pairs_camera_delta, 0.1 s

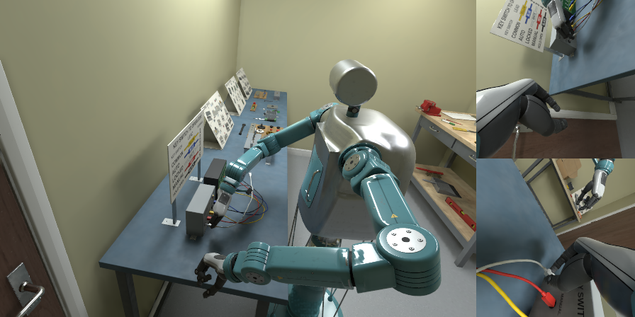R -97 256 1007, -42 79 44, -20 40 -90, 1, tips 15 35 124, 16 57 125, 7 44 65. L -93 345 688, -46 85 24, 56 49 -66, 9, tips 15 -29 124, 16 -65 125, 6 -43 74. Base. Camera 770, 8 -88 -48

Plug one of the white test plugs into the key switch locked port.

R: position x=-4 y=-1 z=+1 rotation rx=+0.0 ry=+0.0 rz=+0.1 grip=-1 thumb thumb_x=+1 thumb_y=+5 thumb_z=-1 index index_x=+0 index_y=-5 index_z=-1 middle middle_x=+0 middle_y=+0 middle_z=+0 | L: position x=+0 y=+0 z=+0 grip=+1 thumb thumb_x=+0 thumb_y=+1 thumb_z=+0 index index_x=+0 index_y=+0 index_z=+0 middle middle_x=+0 middle_y=+0 middle_z=+0
